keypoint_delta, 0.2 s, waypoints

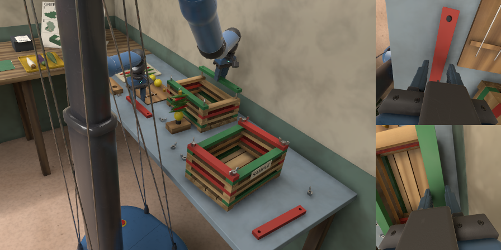R 200 670 1463, -12 98 17, 82 0 57, 29. L -194 798 1422, 0 100 0, 80 0 60, 42. Base. Camera 843, 4 55 84, 100 -7 0

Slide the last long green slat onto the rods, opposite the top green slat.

R499505499524500517477500484 L500500500 B500500500
